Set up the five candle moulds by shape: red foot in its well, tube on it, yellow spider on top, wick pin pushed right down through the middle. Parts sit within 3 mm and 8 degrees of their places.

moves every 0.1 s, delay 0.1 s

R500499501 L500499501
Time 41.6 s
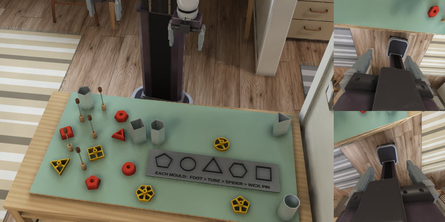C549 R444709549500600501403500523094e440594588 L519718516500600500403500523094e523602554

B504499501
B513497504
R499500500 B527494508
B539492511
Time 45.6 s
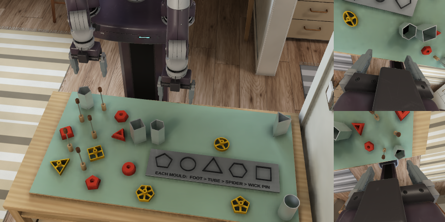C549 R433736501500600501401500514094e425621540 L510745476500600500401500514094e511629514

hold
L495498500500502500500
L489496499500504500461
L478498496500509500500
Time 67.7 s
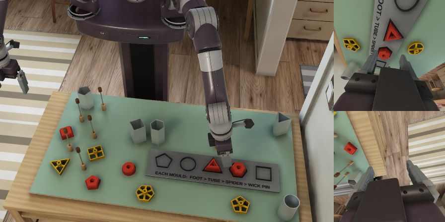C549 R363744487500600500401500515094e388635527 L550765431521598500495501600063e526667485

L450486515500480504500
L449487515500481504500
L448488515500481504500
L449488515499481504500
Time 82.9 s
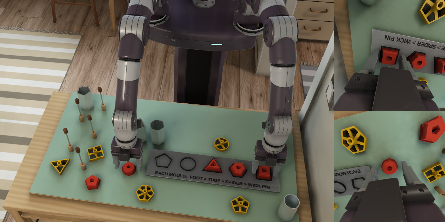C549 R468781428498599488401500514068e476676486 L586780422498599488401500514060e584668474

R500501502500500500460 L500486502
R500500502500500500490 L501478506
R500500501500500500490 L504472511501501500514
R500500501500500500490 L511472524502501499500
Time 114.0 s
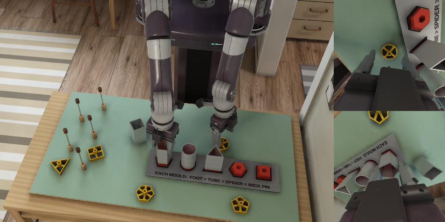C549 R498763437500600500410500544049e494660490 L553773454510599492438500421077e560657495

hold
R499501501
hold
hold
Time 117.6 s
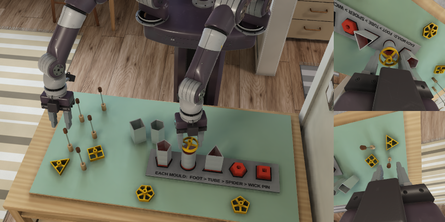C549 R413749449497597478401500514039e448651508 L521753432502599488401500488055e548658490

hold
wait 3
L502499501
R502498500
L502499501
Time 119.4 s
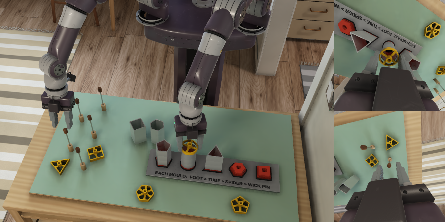C549 R414749449497597478401500514039e448650508 L521757432502599489401500488055e548661489

L502505501
L502505501
L501504501
L501502501
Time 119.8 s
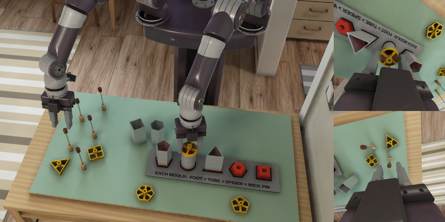C549 R414749449497597478401500514039e448650508 L521760432502599489401500488055e547662489

hold
hold
R502503501 L501501501500500501522
R503508502
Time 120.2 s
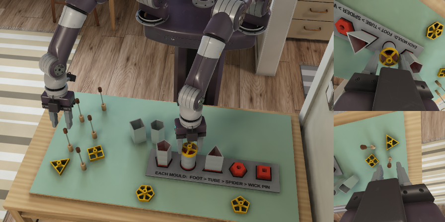C549 R414749449497597478401500514039e448651508 L521760431502599489401500488055e547663488

R503514502 L501499501
R502517502 L501497501500500500500
R502515501
R501509501500500500461 L501498501
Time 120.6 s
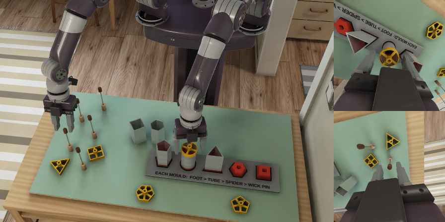C549 R414755450497598478401500514039e447654506 L521760431501599489401500488077e547662489

R501504501 L501493501
R501501501 L502487501500500500507
L504478499500501500500
L507473495499502500500
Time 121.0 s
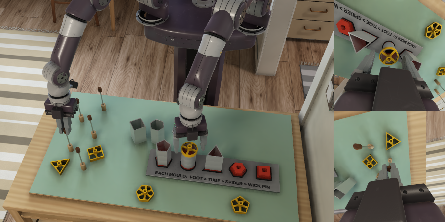C549 R414758450497598478401500514012e447655506 L521758432501599489401500488084e548661489

L517480485498506500500
L528492475496510500500
R502495501 L535503467495513500500
R502487501 L538510464494514500500
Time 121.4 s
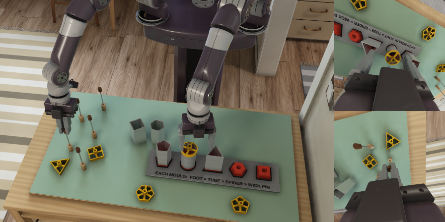C549 R414758450497597478401500514012e447655506 L528750425500599486400500496084e552657488

R501473501 L538515464494514500500
R503463501 L538517465493514501500
R514462500500499500500 L538519466493514501500
R528466498500498500500 L537520466493514501500
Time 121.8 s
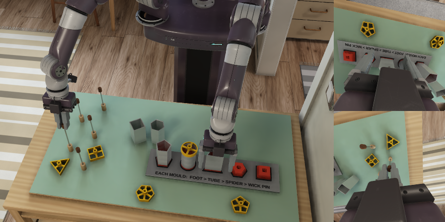C549 R415748449497597478401500514012e449649508 L543756410496598479401500517084e561664481

R541473497500497500500 L534522469494513501500
R550478495500497499500 L530522472495511501500
R555482495501496499500 L524521478496509501500
R556484495501496499500 L517519484496507501500
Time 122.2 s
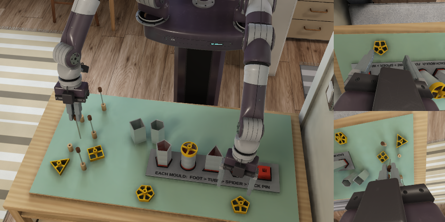C549 R430737448497597477401499511012e459639511 L557765397490596473406500535084e570677474

R555487495500496499500 L510514491497504501500
R555488495500496499500 L504509497
R556489494500496499500 L501504500
R557490494500495500500 L500501501
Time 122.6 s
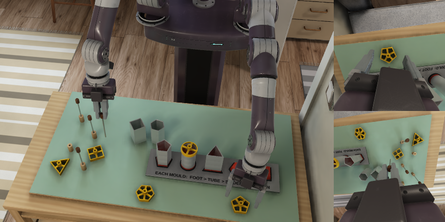C549 R453731445498598478400499505012e471633512 L562772392486595471409500542084e574687471

R556491494500495500500
R557491495501496499500
R557491495501496499500
R556491494500496499500
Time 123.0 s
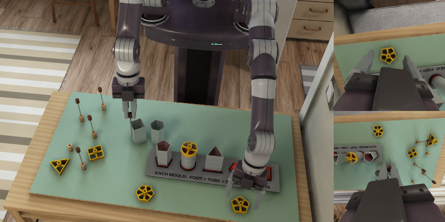C549 R476727442499598479400499499012e482631512 L562772392487595471409500542084e574687471

R556492494500496499500
R556493495500496499500
R554493495500496499500
R550494495500496499500
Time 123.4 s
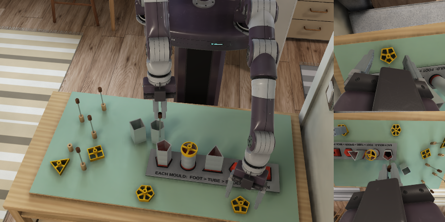C549 R499724439500598479400499494012e493631511 L562772392487595471409500541084e574687471

R542497496500496499500
R533499497
R521500498
R512502500500499500500
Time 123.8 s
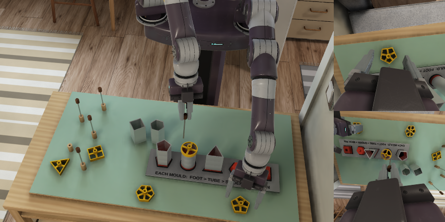C549 R517723437502598479401500489012e501634509 L562772392487595471409500541084e574687471

hold
hold
R499499501
hold
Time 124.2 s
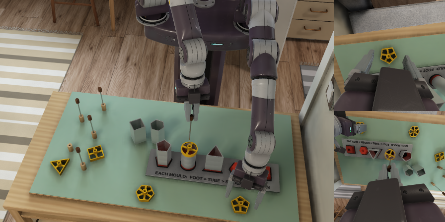C549 R521723437502598480401500488012e503635508 L562772392487595471409500541084e574687471

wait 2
R498499502 L499499502
L498498502
R498500502
hold
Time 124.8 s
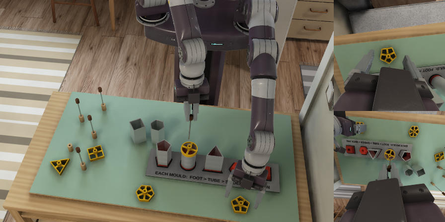C549 R520723437502598480401500488012e502635508 L562772392487595471409500542084e574687471

R499499501
hold
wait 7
R500500498
R500501495
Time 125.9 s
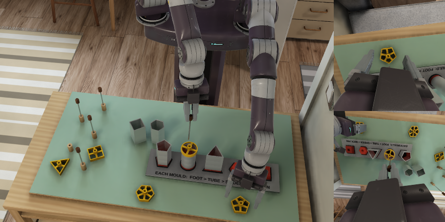C549 R520724437502598480401500488012e502635508 L562772392487595471409500542084e574687471

R500503494500500499500
R500503494
R500503495
R500504497500500500500
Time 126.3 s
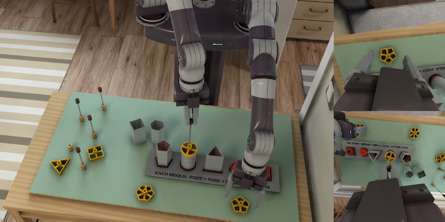C549 R520725434503598480401500488012e502637506 L562772392487595471409500541084e574687471

R500506500
R500508501
R500511502
R499515502
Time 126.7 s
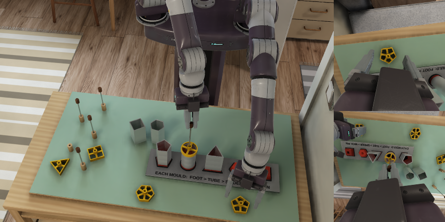C549 R521728433503598480401500488012e503639504 L562772392487595471409500542084e574687471

R499523501
R499530501
R499533501
R499531501
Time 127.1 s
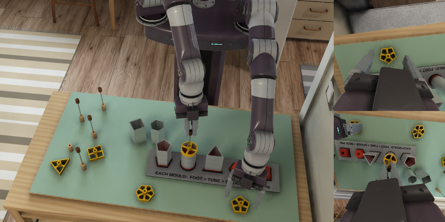C549 R520739433503598480401500488012e504643501 L562772392487595471409500541084e574687471

R500525502
R500519502
R500513501
R499511501
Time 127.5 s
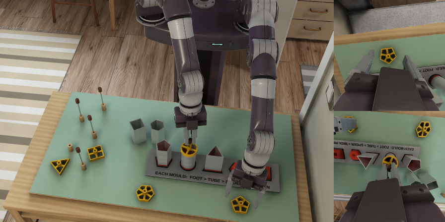C549 R521750433503598480401500488012e504649498 L562772392487595471409500541084e574687471

R499508501
R499506501
R500504501
hold
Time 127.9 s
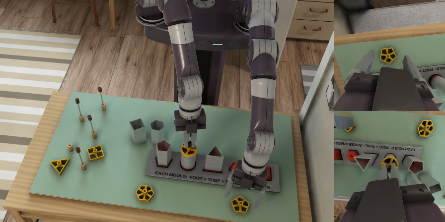C549 R520753433503598480401500488012e505652497 L562772392487595471409500542084e574687471

hold
R499501502
hold
R499501502500500500522 L500500501
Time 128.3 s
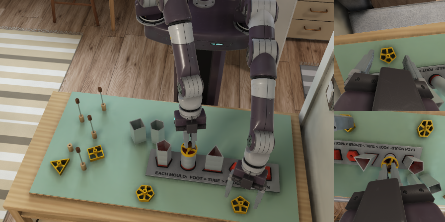C549 R520753433503598480401500488012e505652497 L562772392487595471409500542084e574687471

R500500502 L499505502
R500498501 L499510502
L499517502
L499522502
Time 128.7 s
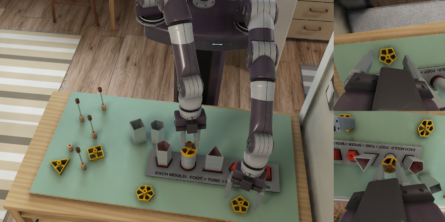C549 R520753433502598480401500488034e505652497 L562775392487595471409500541084e574689471

R499498501 L499519502
R500497501 L500511501499500500460
R500492501 L500505502499500500460
R499486502 L500502502500500500460
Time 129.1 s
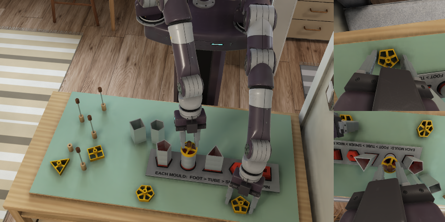C549 R521753433502598480401500488034e505652497 L562783392486595470409500542058e574696471

R496477501 L500501502500500500490
R490473501500501500540 L500501502500500500490
R475478501500503500540 L499501502500500500490
R459487500499504500536 L499500502
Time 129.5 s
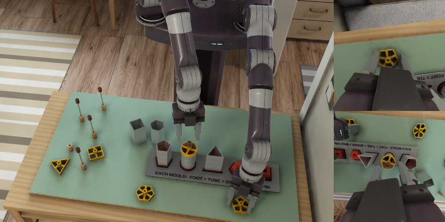C549 R519745433502598480401500489049e503647499 L562783392486594470409500542057e574697471

R447494499498505500500 L499495502
R442497500498506500500 L499486503
R441498501499507500500 L496471504
R441499501498507500500 L491460507
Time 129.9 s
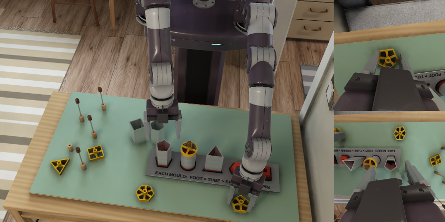C549 R496741432501597477400501497085e493642501 L561779392486594470409500542057e574694471

R441501501498507501500 L481456513
R441502500498506501500 L470458519
R441502500498506501500 L461464523
R441503500498507501500 L455471526501501500500
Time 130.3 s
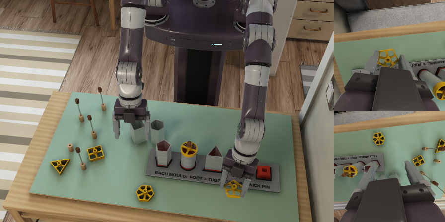C549 R474742432499597475400501505085e480642502 L554764396487594469409500541057e570676475

R442503500498507501500 L452478528
R441503500498507501500 L451482529
R442503499498507501500 L451486529
R442503499498507501500 L450489529501501500500
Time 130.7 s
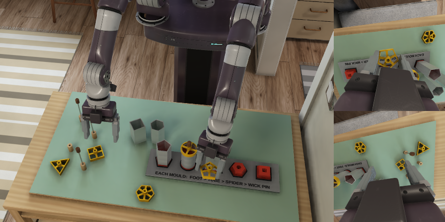C549 R449743432497596473401501515085e468646502 L535754407487594470409501542057e560664482

R442503500498506501500 L450491529
R443502500498506502500 L450492529
R445502500498506502500e485513499 L452494528500501501500e476501515
R449504500498506501500 L455496526e478505514
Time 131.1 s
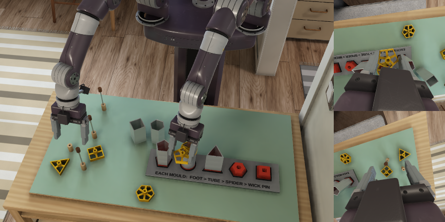C549 R422745431493595471403500525085e456652501 L511750420487595470410501543057e549659489

R460514499498505501500 L464500522
R471527499498504501500 L472504517
R483538499 L483505510
R491545500 L493507506500501500500
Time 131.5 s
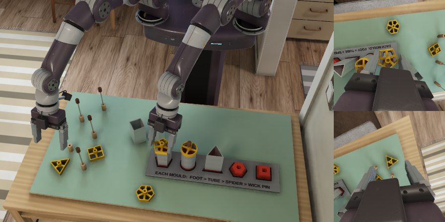C549 R406753431491595469405501531085e446663501 L496751428486595470410500543057e541661494

R497542500500501501500 L499504503
R500533500
R502522501
R502514501
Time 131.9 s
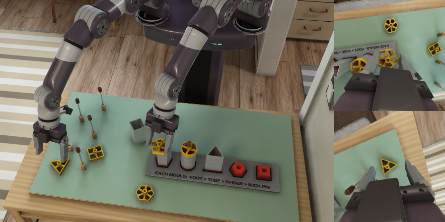C549 R404769431490595470405500532085e443677498 L495753429486595470410500544057e539662494

R501506501
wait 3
L501499501
R502499501
R503498501 L502499500
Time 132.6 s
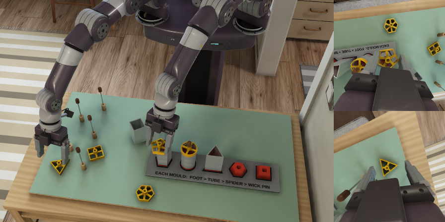C549 R404772431490595470405500532085e443680498 L495753429486595470410500544057e539663494

hold
hold
R502498501
hold
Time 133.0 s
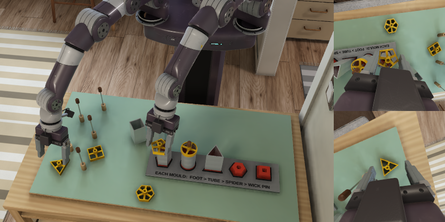C549 R404772431490595470405500532085e443679498 L495753429486595470410500544057e539663494

L502499502
L504500505
L506501508
L506501511501500501500
L507503512
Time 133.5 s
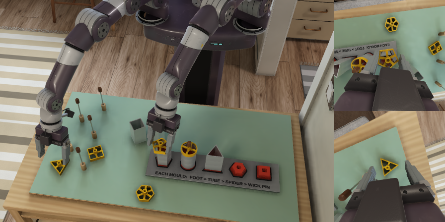C549 R405772431490595470405500532085e443679498 L496753430486594470410500544057e540661495

L505503509
L504504506
L502504503
L502506502
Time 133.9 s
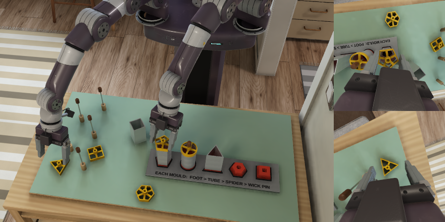C549 R405772431490595470405500532085e443679498 L498755434485595471410499544057e541660496

L501506501
L501506501
L501505501
L501504501
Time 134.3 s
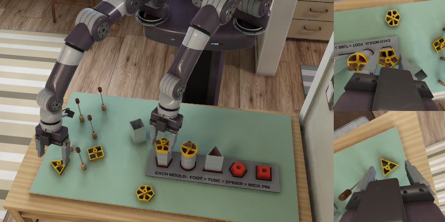C549 R405772431490595470405500532085e443679498 L498758434485595472410499544057e540662496

L501502501
hold
hold
R501505501 L501501501501500500522
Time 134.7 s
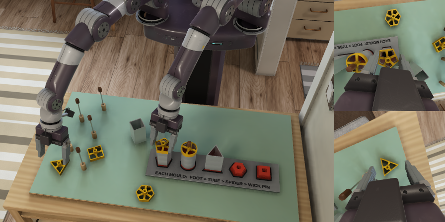C549 R405772431490595470405500532085e443679498 L498759434485595471410500544057e540662496

R502511501 L501500501
R502518501
R502522502 L501497501
R501518502
